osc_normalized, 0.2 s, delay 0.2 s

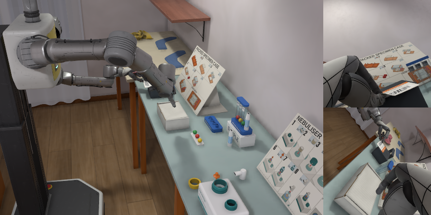R 660 -105 185, 33 3 -94, -9 100 0, 33, tips 13 17 134, 16 85 135, 7 47 80, -11 43 71. L 572 387 85, 72 -30 -63, -67 -4 -74, 0, tips 18 -44 134, 18 -56 136, 7 -47 71, -11 -45 63. Base. Camera 410 -1562 965, 12 87 -48, 99 -14 0

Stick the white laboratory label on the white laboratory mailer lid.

[0.000, 0.000, 0.000, 0.000, 0.000, 0.000, 0.38, 0.000, 0.000, 0.000, 0.000, 0.000, 0.000, 0.000, 0.000, 0.000, 0.000, 0.000, 0.000, 0.010, 0.001, 0.035, 0.055, 0.126, 0.014, 1.00, 0.000, 0.000, 0.000, 0.000, 0.000, 0.000, 0.000, 0.000, 0.000, 0.000, -0.014, -0.006, 0.000, 0.000, 0.000]
